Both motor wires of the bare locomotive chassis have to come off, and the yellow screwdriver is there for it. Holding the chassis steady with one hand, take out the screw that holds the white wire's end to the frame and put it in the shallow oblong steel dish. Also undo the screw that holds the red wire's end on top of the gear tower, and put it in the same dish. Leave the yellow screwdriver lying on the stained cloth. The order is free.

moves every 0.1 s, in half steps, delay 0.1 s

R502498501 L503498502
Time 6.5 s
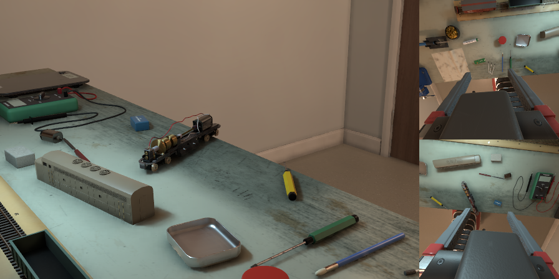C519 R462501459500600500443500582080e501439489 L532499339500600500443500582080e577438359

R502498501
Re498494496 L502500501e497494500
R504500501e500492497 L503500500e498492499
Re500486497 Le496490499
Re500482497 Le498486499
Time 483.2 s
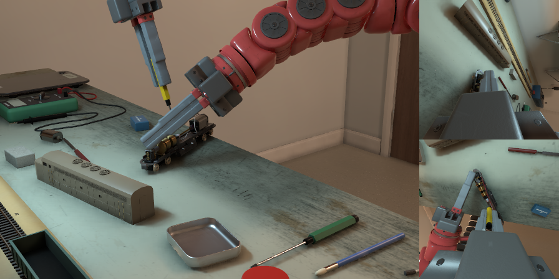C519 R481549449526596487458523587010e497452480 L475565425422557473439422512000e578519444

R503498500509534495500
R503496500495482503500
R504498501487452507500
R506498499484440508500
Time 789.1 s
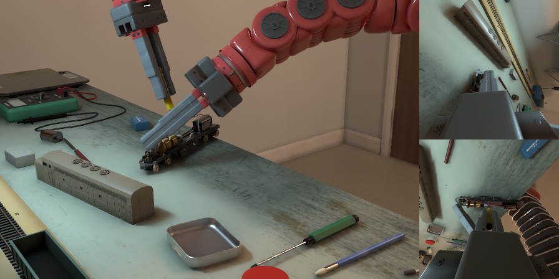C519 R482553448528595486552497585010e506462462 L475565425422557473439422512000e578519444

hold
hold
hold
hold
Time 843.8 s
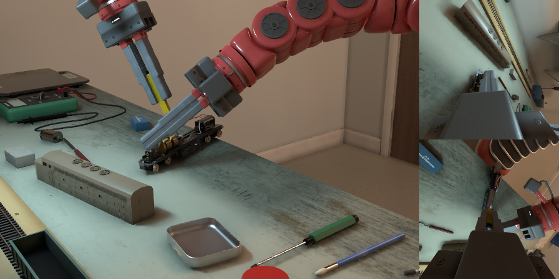C519 R481555448539590480582456462010e494465470 L475565425422557473439422512000e578519444

hold
hold
hold
hold
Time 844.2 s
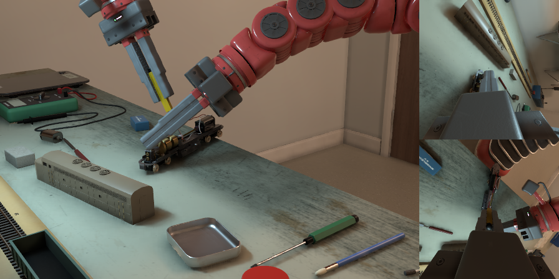C519 R481554449539590480581456462010e494463470 L475565425422557473439422512000e578519444

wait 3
R503496500491478505500
R503496500483460509500
R500496500484462508500
hold
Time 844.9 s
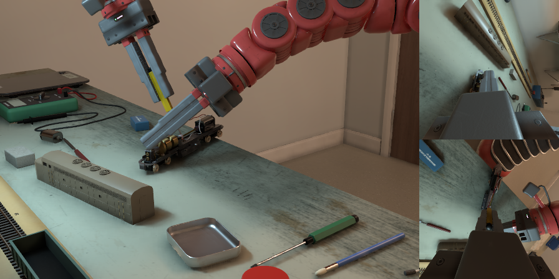C519 R481554449539590480585456472010e494462470 L475565425422557473439422512000e578519444

hold
R504498501499498502500
hold
hold
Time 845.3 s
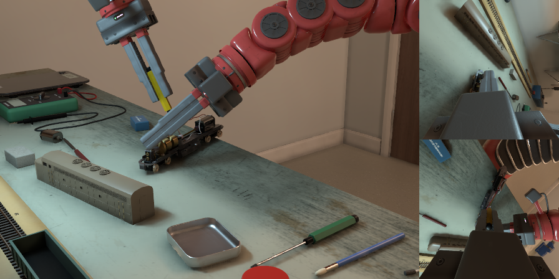C519 R481554449539590480588457482010e494463470 L475565425422557473439422512000e578519444

hold
R503496500491478505500
R503496500483462509500
R501498498484462508500
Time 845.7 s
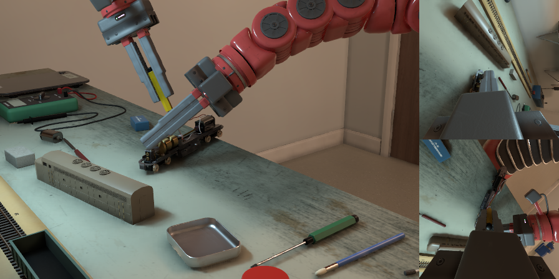C519 R481554449539590480589458485010e494462470 L475565425422557473439422512000e578519444

R500498500
hold
hold
hold
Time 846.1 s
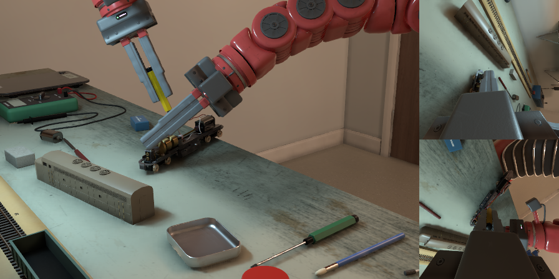C519 R481554449540590480592460502010e494463470 L475565425422557473439422512000e578519444

R506496499491480505500
R504498501483462509500
R504496501483462509500
hold
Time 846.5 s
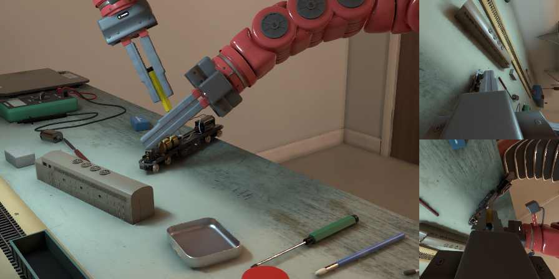C519 R481554449539590480592462512010e494462470 L475565425422557473439422512000e578519444

hold
hold
hold
hold
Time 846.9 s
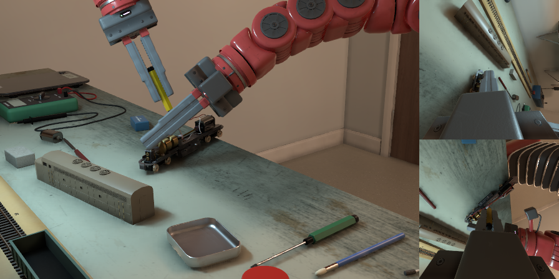C519 R481554449539590480591465523010e493462471 L475565425422557473439422512000e578519444

R501498498511522496500
R501498498517538491500
R503498500516538492500
hold
hold
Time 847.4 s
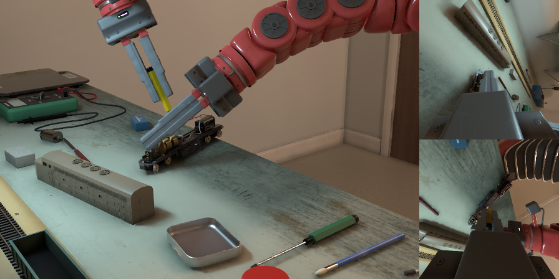C519 R481554449539590480592461507010e494463470 L475565425422557473439422512000e578519444

hold
hold
R501496498511520496500
R501498498517538491500
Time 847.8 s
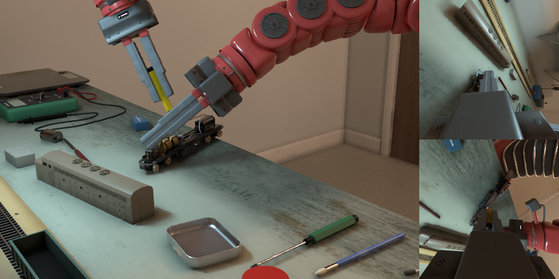C519 R481554449539590480592461503010e494462470 L475565425422557473439422512000e578519444

R503498500516538492500
hold
R504496501504510498500
R503496500
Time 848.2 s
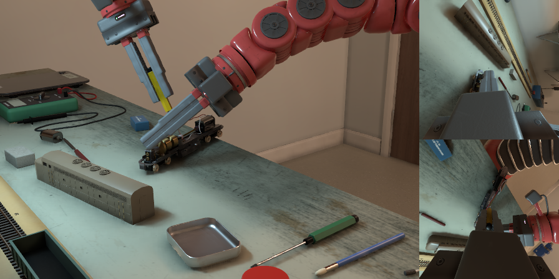C519 R481554449539590480589458483010e494462470 L475565425422557473439422512000e578519444

hold
hold
R503498500509520495500
R503498500516538492500
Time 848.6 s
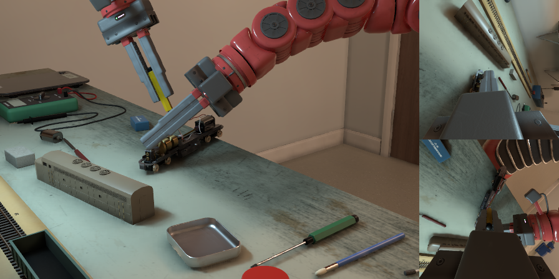C519 R481554449539590480589457482010e494463470 L475565425422557473439422512000e578519444

R503498500516538492500
R504498501
hold
hold
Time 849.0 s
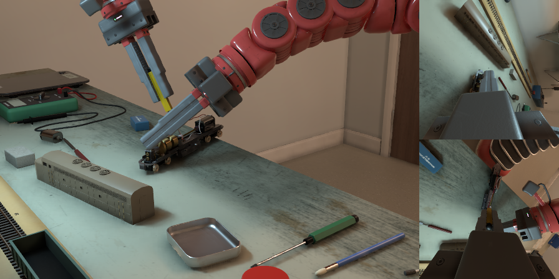C519 R481554449539590480582456464010e494463470 L475565425422557473439422512000e578519444

hold
R503496500
hold
hold
hold
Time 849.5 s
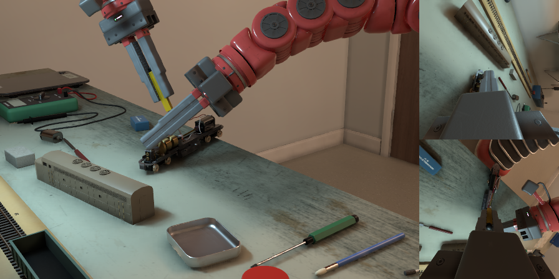C519 R481554449539590480582456463010e494463470 L475565425422557473439422512000e578519444

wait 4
R503498500
hold
hold
hold
R503496500
hold
hold
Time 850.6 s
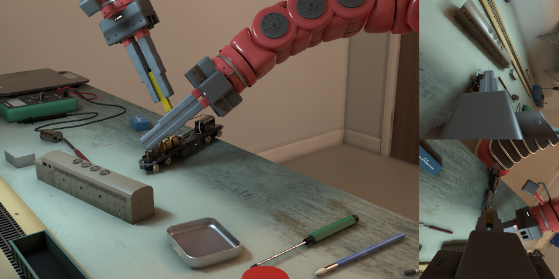C519 R481554449539590480582456463010e494463470 L475565425422557473439422512000e578519444

hold
R503498500
R503500500
hold
hold
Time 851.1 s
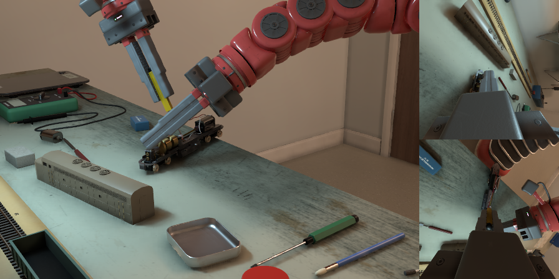C519 R481554449539590480582456463010e494463470 L475565425422557473439422512000e578519444

hold
hold
R503498500
hold
hold
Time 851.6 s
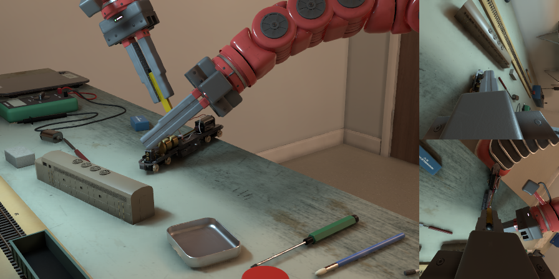C519 R481554449539590480582456463010e494463470 L475565425422557473439422512000e578519444

hold
hold
hold
hold
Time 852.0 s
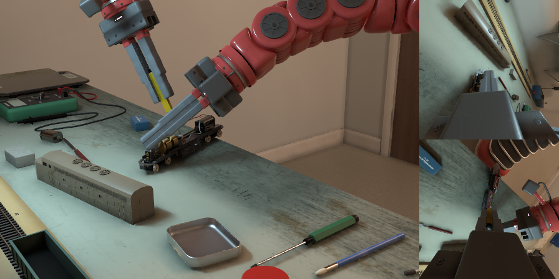C519 R481554449539590480582456463010e494463470 L475565425422557473439422512000e578519444

hold
hold
R503500500
hold
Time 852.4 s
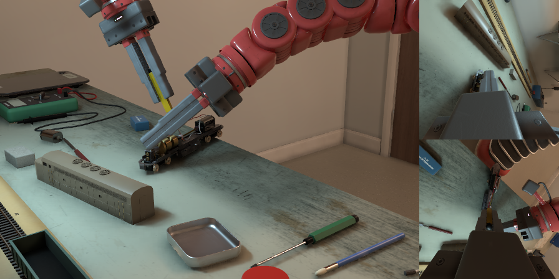C519 R481554449539590480582456463010e494463470 L475565425422557473439422512000e578519444

hold
hold
hold
hold
hold
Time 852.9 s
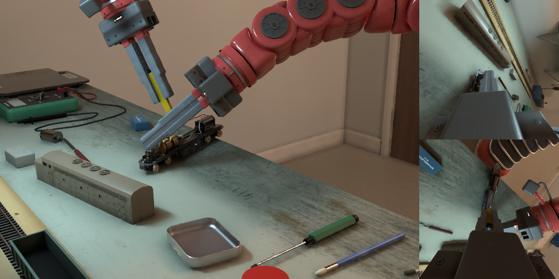C519 R481554449539590480582456463010e494463470 L475565425422557473439422512000e578519444

R503496500
hold
R502494501
hold
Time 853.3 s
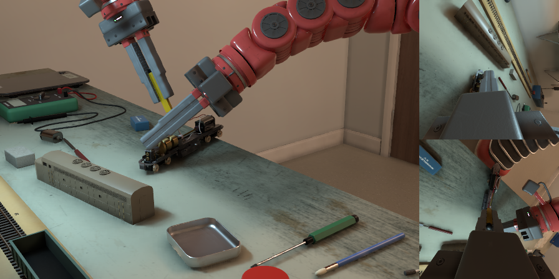C519 R481554449539590480582456463010e494463470 L475565425422557473439422512000e578519444

R502494501
hold
hold
hold
R504496498
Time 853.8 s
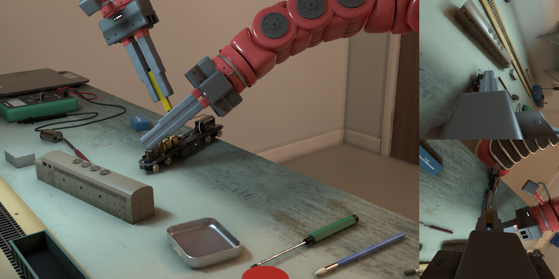C519 R481554449539590480582456463010e494463470 L475565425422557473439422512000e578519444

R506496499
hold
R506498499
hold
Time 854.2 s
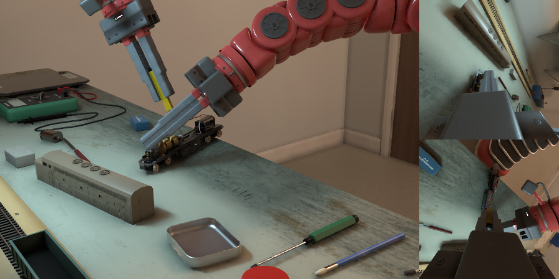C519 R482554449539590480582456463010e494462470 L475565425422557473439422512000e578519444

hold
hold
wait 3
R502498497
hold
